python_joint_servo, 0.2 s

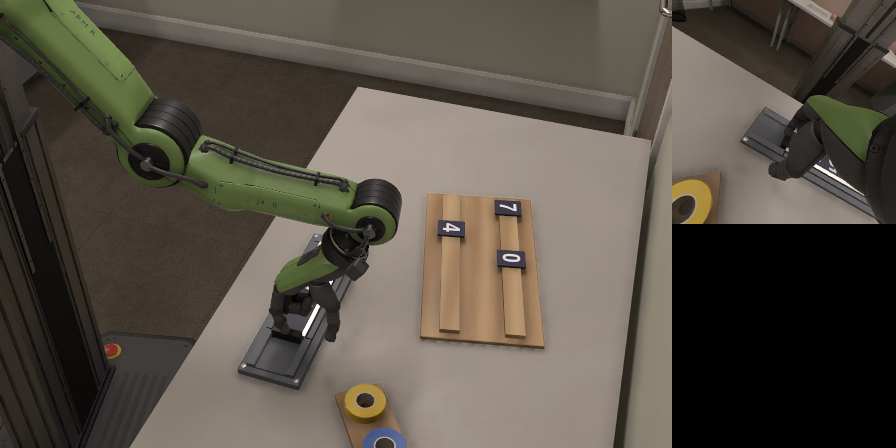R joints 33 5 48 -112 -171, 466 -254 52, 8 -17 -98, -98 17 -11, 35, tips 15 12 124, 13 81 126, 7 43 74, -10 40 66. Torso joints 870. Base. Camera 602 -1049 946, -9 75 -65, 99 11 -1
arm.servo_j([0.578, 0.095, 0.834, -1.961, -2.987])
arm.gripper.move(0.035)
arm.move_thumb(0.015, 0.012, 0.124)
arm.move_index(0.013, 0.081, 0.126)
arm.move_middle(0.007, 0.043, 0.074)
arm.move_ring(-0.010, 0.040, 0.066)
torso.move(0.870)
base.move(0.000, 0.000, 0.000)

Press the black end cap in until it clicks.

arm.servo_j([0.589, 0.061, 0.821, -1.950, -2.955])
arm.gripper.move(0.034)
arm.move_thumb(0.015, 0.013, 0.124)
arm.move_index(0.014, 0.081, 0.125)
base.move(0.000, 0.000, -0.001)
